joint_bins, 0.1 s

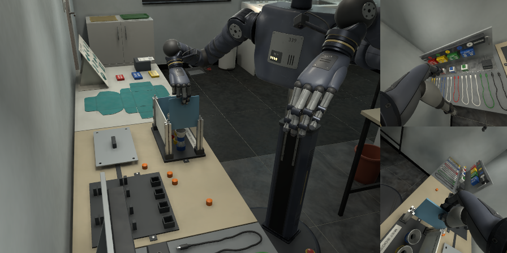R joints -19 48 26 131 87 -85 -41, 332 -299 1074, 2 5 -100, 44 89 5, 0, tips 15 40 124, 23 53 125, 6 52 125, -10 43 56, -22 42 51. L joints 99 58 -72 92 75 -84 33, 599 330 1325, 0 0 -100, -100 0 0, 96, tips 15 12 123, 21 -106 124, 4 -106 125, -13 -107 122, -28 -104 102. Torso joints 850. Base. Camera 1203 595 1638, -63 -62 -48, -70 71 1

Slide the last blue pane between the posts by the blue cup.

125 125 125 125 124 131 122 0 128 128 128 128 128 128 128 128 128 128 128 128 128 128 128 128 128 128 128 128 128 128 255 128 128 128 128 128 128 128 128 128 128 128 128 128 128 128 128 128 128 128
